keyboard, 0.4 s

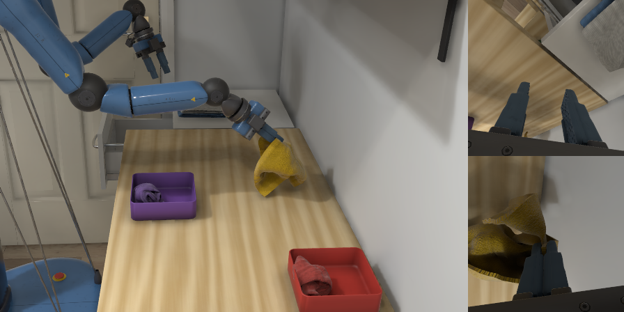R 139 643 1465, 77 63 11, 56 -74 37, 5. L -233 613 1943, 40 90 -18, 72 -18 67, 42. Base. Camera 1590, 1 43 90, 100 -3 0

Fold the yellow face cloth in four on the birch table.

R> a14 r40 w11 k12 q10 j3 x5
